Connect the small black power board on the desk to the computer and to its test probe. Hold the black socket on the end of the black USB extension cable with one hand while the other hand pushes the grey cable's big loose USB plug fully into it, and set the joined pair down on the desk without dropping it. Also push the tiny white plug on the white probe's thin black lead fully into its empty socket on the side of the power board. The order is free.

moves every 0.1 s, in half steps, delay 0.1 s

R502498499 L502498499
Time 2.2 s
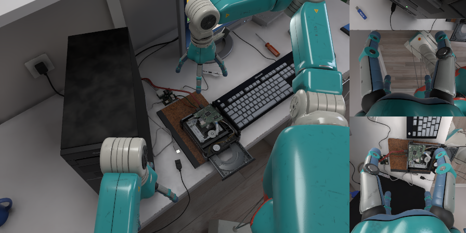C557 R508669398501600499485499401126t500427623i572500623m500572623r428500623e576622420 L469664301500600500516500599126t500573623i573500623m500427623r427500623e474623231

Ri502500499r498500499
Ri509500496r491500496
Ri512500494r488500494
Ri520500488r480500488
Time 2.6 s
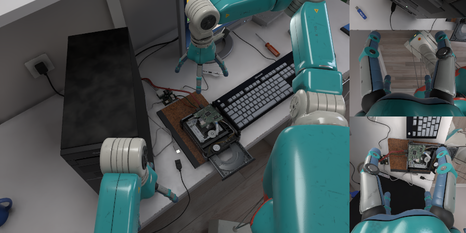C557 R508669398501600499485499401126t500427623i577500621m500572623r423500621e576622420 L469664301500600500516500599126t500573623i573500623m500427623r427500623e473623231

hold
Ri512500491r488500491
hold
hold
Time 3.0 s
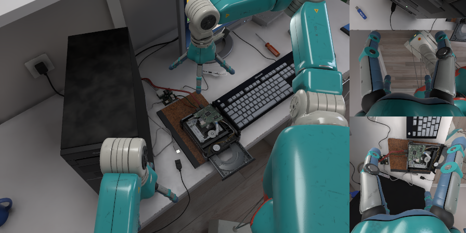C557 R508669398501600499485499401126t500427623i594500610m500572623r406500610e576622420 L469664301500600500516500599126t500573623i573500623m500427623r427500623e473623231

R501498502t500501500m500499500
R500500503500498500500t500509500m500491500
R500502506500496500500t500512500m500488500
R498506510501494502500t500511500m500489500
R496512514501492502500t500508499m500490499
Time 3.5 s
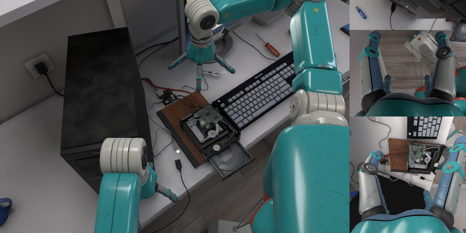C557 R508670398501600499486499401116t500435624i596500609m500565624r404500609e576622420 L469664301500600500516500599126t500573623i573500623m500427623r427500623e473623231

R493518516501490502500t500506500m500489500
R491522521500486503500t500505500m500489500
R489524525500484503500t500506500m500488500
R488528529501482502500t500507500m500489500
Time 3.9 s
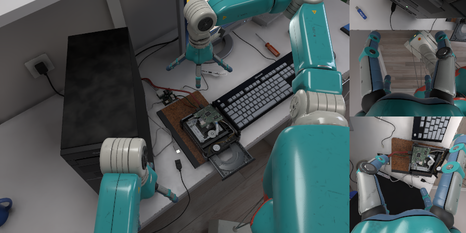C557 R506674402499600500494500400095t500444623i596500609m500552623r404500609e576625421 L469664301500600500516500599126t500573623i573500623m500427623r427500623e473623231

R488528529501482502500t500508500m500489500
R488528529500482503500t500508500m500488500
R489530530500482503500t500508500m500488500
R489530530501482502500t500507500m500488500
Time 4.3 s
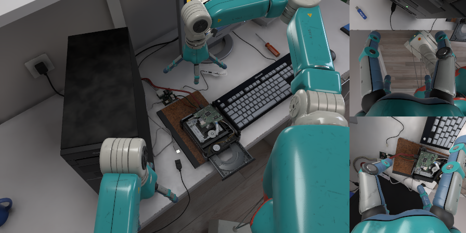C557 R503681408498600499508500400073t500453623i596500609m500539623r404500609e575629422 L469664301500600500516500599126t500573623i573500623m500427623r427500623e473623231

R488528529503482503500t500511500m500487500
R488528529503482503500t500512500m500487500
R488530529501482502500t500512500m500494500
R488530529500482503500t500513500m500494500
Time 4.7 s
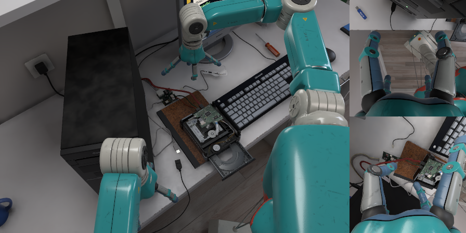C557 R500687415496600500521501402047t500465623i596500609m500525624r404500609e574635423 L469664301500600500516500599126t500573623i573500623m500427623r427500623e473623231

R488528529500482503500t500512500
R490528529503482503500t500507497i499500500m500486494r501500500
R489528527503482503500t500503500i500500499m500498500r500500499
R489530527501484502500t500502500i501500499m500501500r499500499
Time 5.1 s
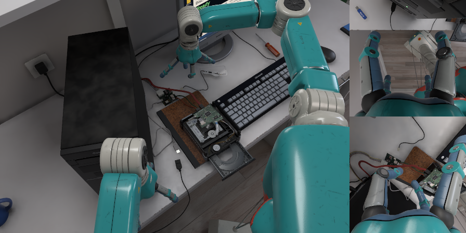C557 R497694421494600499535501406026t500479623i596500609m500518623r404500609e572641424 L469664301500600500516500599126t500573623i573500623m500427623r427500623e473623231

R489530525500486503500i503500497r497500497
R491530521501488502500
R493528516501490502500
R495528512501492502500i502500498r498500498
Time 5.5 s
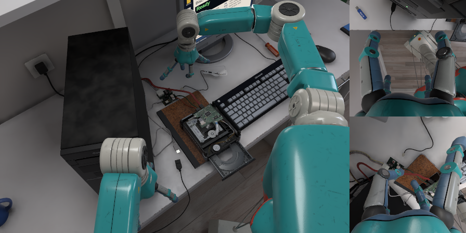C557 R494702426493600499545502411025t500480623i594500610m500519623r406500610e570647424 L469664301500600500516500599126t500573623i573500623m500427623r427500623e473623231

R498530510
R500532506500498500500
R500532503i502500498r498500498
R500530503
